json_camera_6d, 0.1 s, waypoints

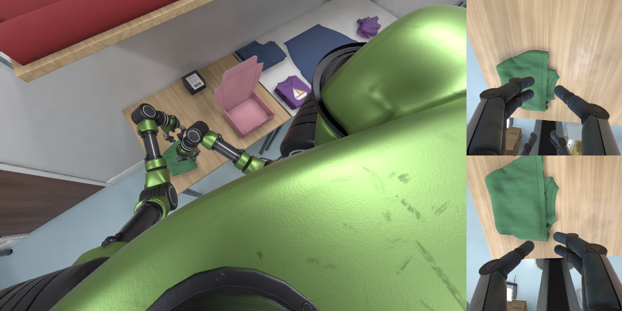R -229 4 817, -13 27 95, 82 -51 26, 30, tips 0 -25 145, 12 23 147, -12 23 147. L -307 -102 851, -3 41 91, 86 -45 23, 31, tips 0 24 145, 12 -23 147, -12 -23 147. Base. Camera 1700, 0 -31 -95
{"right": {"position": [-0.229, 0.004, 0.817], "rotation": [-0.560, -0.814, 0.156, 0.818, -0.512, 0.262], "gripper": 0.030, "thumb": [0.000, -0.025, 0.145], "index": [0.012, 0.023, 0.147], "middle": [-0.012, 0.023, 0.147]}, "left": {"position": [-0.307, -0.102, 0.851], "rotation": [-0.503, -0.794, 0.342, 0.864, -0.446, 0.234], "gripper": 0.031, "thumb": [0.000, 0.024, 0.145], "index": [0.012, -0.023, 0.147], "middle": [-0.012, -0.023, 0.147]}, "base": [0.000, 0.000, 0.000]}

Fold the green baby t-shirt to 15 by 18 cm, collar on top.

{"right": {"position": [-0.218, 0.009, 0.821], "rotation": [-0.683, -0.724, 0.097, 0.721, -0.645, 0.254], "gripper": 0.031, "thumb": [0.000, -0.024, 0.145], "index": [0.012, 0.023, 0.147], "middle": [-0.012, 0.023, 0.147]}, "left": {"position": [-0.311, -0.098, 0.860], "rotation": [-0.639, -0.706, 0.306, 0.769, -0.571, 0.289], "gripper": 0.031, "thumb": [0.000, 0.024, 0.146], "index": [0.012, -0.023, 0.147], "middle": [-0.012, -0.024, 0.146]}, "base": [0.000, 0.000, 0.000]}
